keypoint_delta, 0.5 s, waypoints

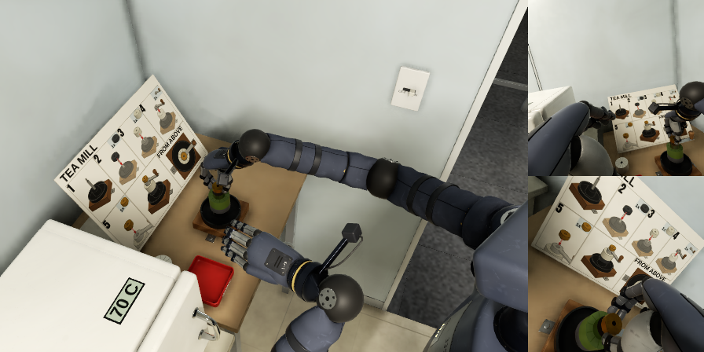R -117 963 771, 0 100 0, -86 0 52, 23, tips 15 28 124, 23 66 125, 6 66 125, -10 40 65, -21 39 59. L -6 776 489, -21 74 64, 86 45 -24, 96, tips 15 12 123, 21 -106 124, 4 -106 125, -13 -107 122, -28 -104 102. Camera 1109, 0 77 64, 100 0 0

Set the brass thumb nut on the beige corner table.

R500500500489499517511499482t501519495i499492497m500491497r500500494l501500496 Lt500500500
